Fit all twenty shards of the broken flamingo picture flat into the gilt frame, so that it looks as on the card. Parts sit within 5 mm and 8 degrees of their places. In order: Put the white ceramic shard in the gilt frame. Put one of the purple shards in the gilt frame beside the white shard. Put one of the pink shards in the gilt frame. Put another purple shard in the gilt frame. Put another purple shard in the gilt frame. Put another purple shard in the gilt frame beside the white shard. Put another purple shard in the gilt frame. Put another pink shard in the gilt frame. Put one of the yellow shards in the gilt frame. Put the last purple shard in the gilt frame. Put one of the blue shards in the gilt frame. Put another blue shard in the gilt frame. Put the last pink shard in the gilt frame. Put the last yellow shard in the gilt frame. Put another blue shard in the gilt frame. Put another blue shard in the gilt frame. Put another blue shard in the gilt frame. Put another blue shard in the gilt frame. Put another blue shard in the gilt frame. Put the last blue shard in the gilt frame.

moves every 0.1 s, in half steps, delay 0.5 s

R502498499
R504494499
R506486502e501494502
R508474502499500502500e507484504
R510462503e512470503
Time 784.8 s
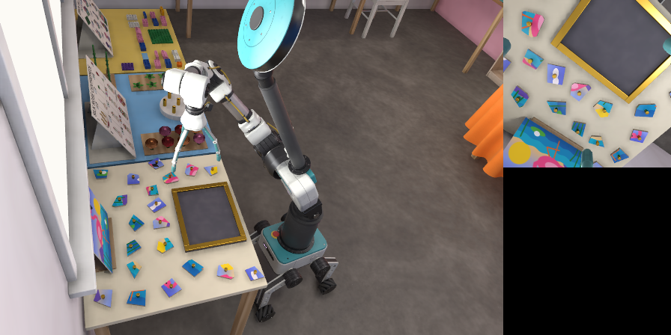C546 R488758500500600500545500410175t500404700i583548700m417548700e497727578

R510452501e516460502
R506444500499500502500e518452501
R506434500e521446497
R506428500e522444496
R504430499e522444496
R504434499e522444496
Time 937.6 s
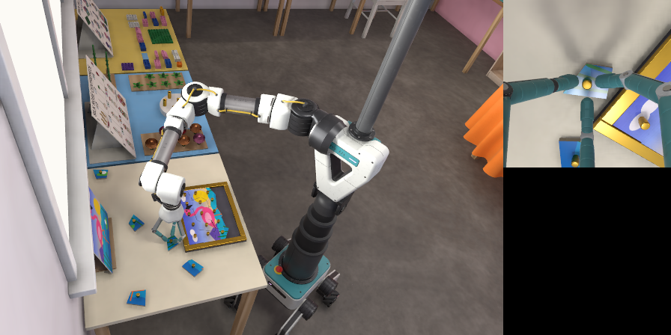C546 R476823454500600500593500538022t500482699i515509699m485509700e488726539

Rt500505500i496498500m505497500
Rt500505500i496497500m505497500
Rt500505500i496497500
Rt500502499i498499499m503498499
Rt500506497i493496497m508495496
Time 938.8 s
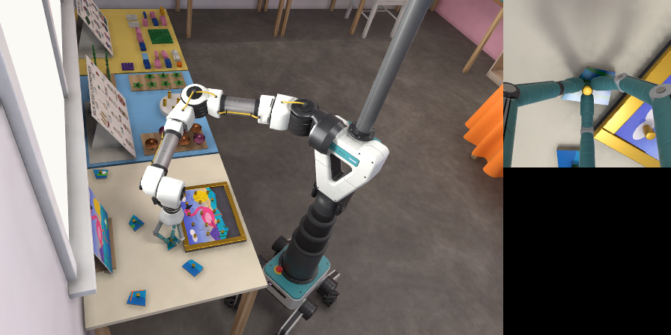C546 R477828454500600500593500538008t500490699i509506699m491505700e488728538

R548452515502510501500
R571460519500516500500
R606472531500524500500
R631484537500530500500
R648494542501534498500
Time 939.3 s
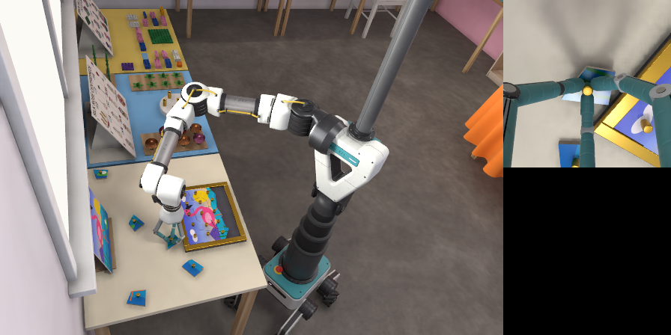C546 R477824454500600500593500537008t500490699i509505699m491505699e488726539

R656498544501536498500
R658498545501536498500e503502511
R654498544501536498500
R635496538501532498500
R610498532502526499500
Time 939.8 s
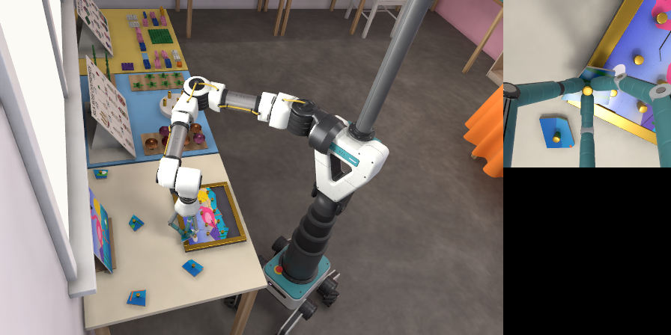C546 R492817458499600500597501526008t500490699i509505699m491505699e489723544

R577506523502518499500
R548514515502512499500
R527524507
R512528503
R506522502
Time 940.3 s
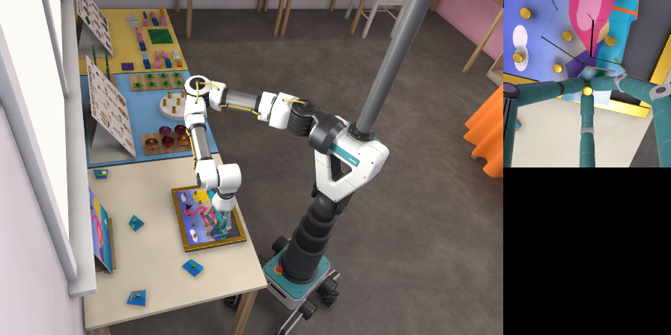C546 R523817466499600499600501501008t500490699i509506699m492505699e489724546

R502512501
hold
hold
hold
R502500499
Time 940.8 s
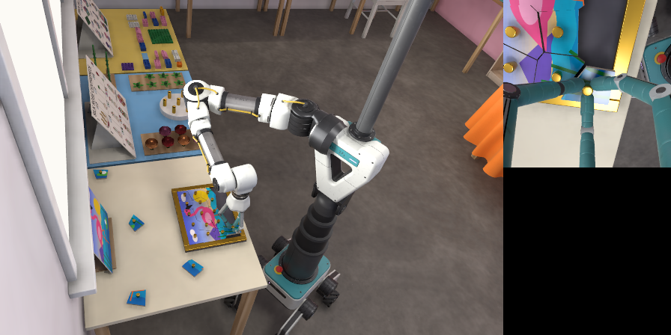C546 R533820469500600501600500493008t500490699i509505699m492505699e489727543

R501504496
R501512496
R502516499498500501500
R502514499
R504508499
hold
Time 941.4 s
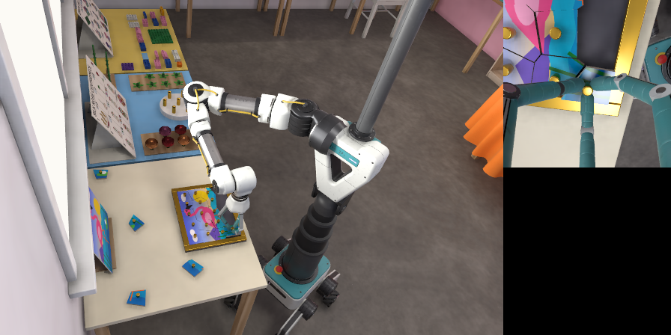C546 R533822469500600501600500492008t500490699i509505699m492505699e489728543

Rt500505499i492496497m508495497
R502498499t500502499i497499499m503498499
R502496499t500499500i501500500m499500500
Rt500499500i501501500m499501500
Rt500498500i502501500m498501500
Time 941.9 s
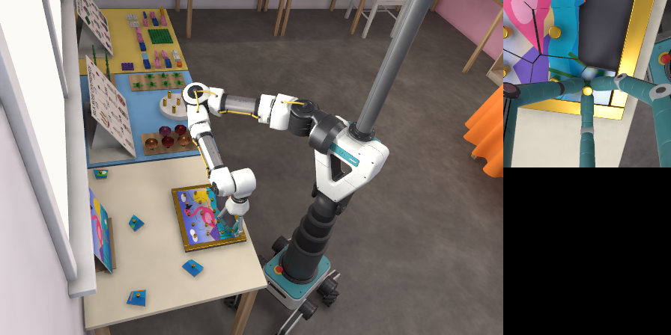C546 R533825469500600500600500492008t500490699i509505699m492505699e489729542

Rt500498500
hold
Rm498501500
Rt500499500i501500500
R504488501t500496500i503502500m496502500
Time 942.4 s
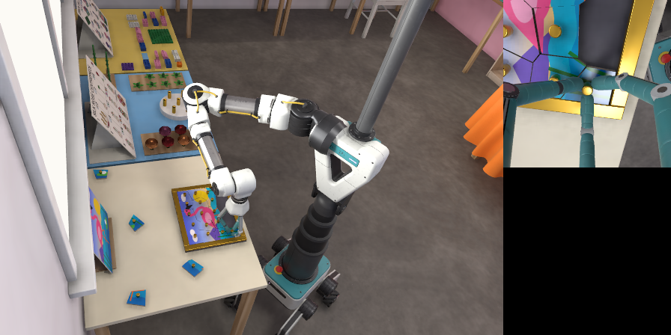C546 R533825469500600500600500492011t500488699i511506700m490506700e489729542

R504472501
R501462498500502500500
R494462490500504500500
R483472477500510500500
R469484461502518501500e495486482
R452494439502528501500
R433496418500538500500
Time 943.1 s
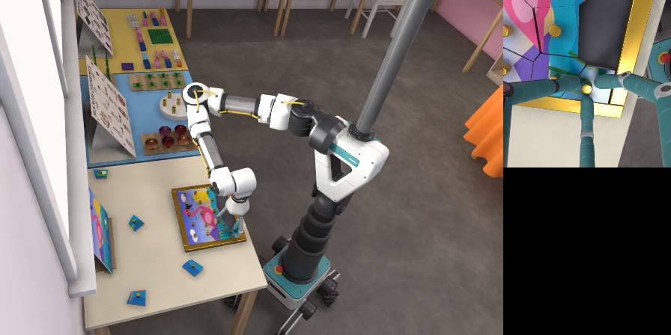C546 R533824469500600500600500492021t500483699i514508699m486508700e489729542

R421498402500546500500
R414498396500548500500
R415498394500550500500
R413498394499550502500e496502431
R421502402498546501500
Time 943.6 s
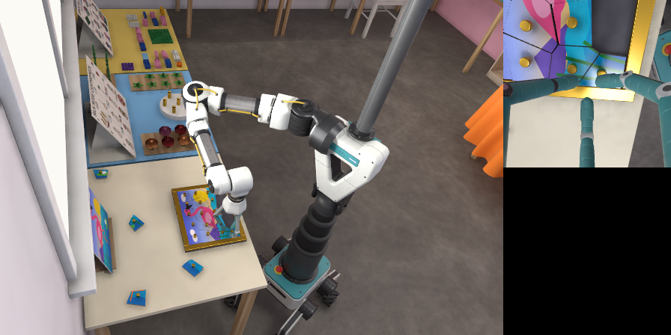C546 R528819463500600500599500484022t500483699i515509700m485509700e488726539

R432512415498538501500
R451520437498528501500
R467522460499520502500
R482516476
hold
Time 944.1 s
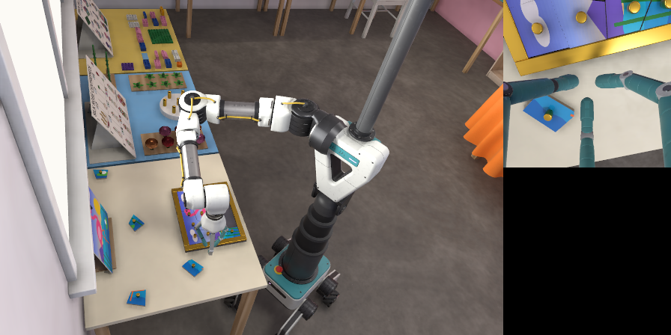C546 R511819443501600501588500452022t500483699i515509700m485509700e487728526

R499504496
hold
hold
hold
R504506501
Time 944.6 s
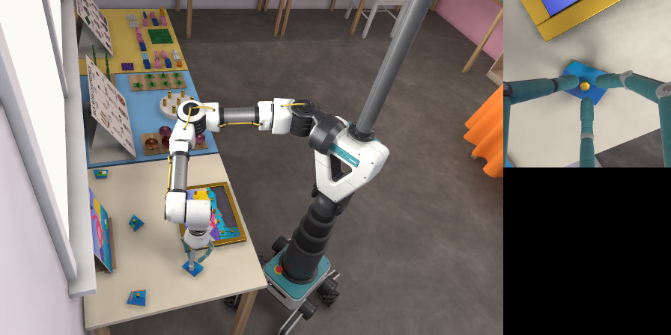C546 R500822430501600501576500435022t500483699i515509700m485509700e487730516

R504514501
R502522501
R502522501t500502500i498498500m503498500
R502516501t500505500i496497500m505497500
Ri496497500m505497500
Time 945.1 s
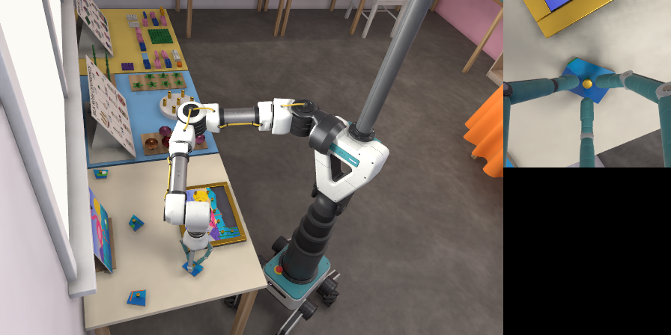C546 R499823430500600500576500435022t500483699i515509700m485509700e487730515

Rt500505500i496498500m505497500
R504500499t500505500i496498500m505497500
Ri495498500m505497500
Rt500502499i497498498m504498498
R502500501t500506497i492496496m509495495
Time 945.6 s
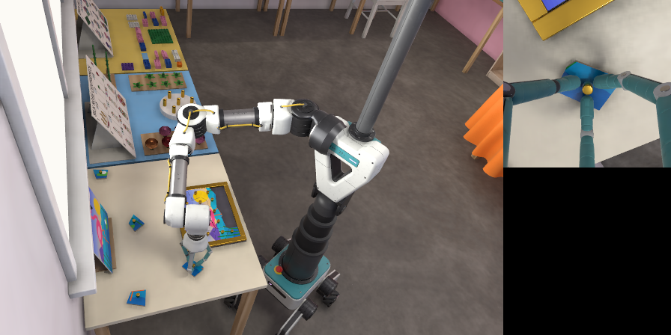C546 R499827430500600500576500435015t500486699i512507700m488507700e487732515

Rt500508496i489494495m512494494
R502490501t500508497
R502472501m511494496
R503456503499498502500
R507448506499492502500
R512448516500480500500
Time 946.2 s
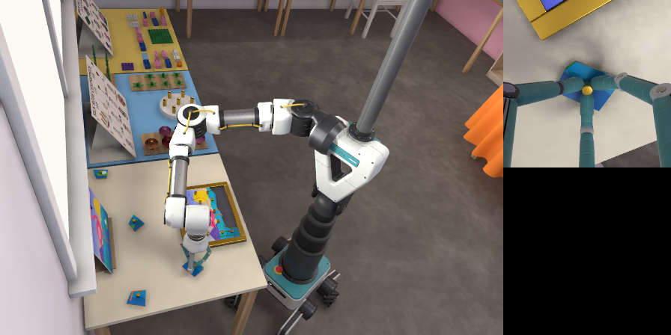C546 R500828430500600500576500435008t500490699i510505699m491505699e487732515

R519456528500462500500
R525466544500442500500e497478541
R534480559500420500500
R541490569500406500500
R546496575502398499500
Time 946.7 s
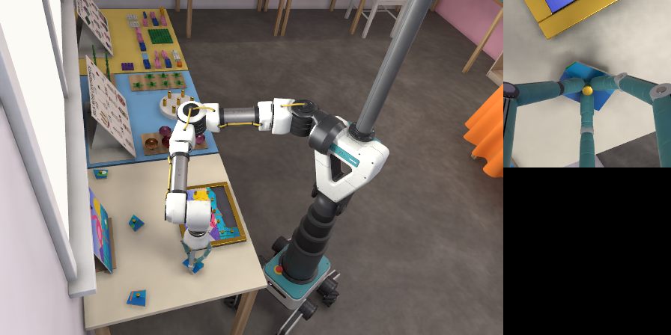C546 R500822430499600500578500437008t500490699i510505699m492505699e487730516

R546498577502396499500
R546498577502396499500
R546498577500396500500e507488566
R546496577500396500500
R546496575500394500500
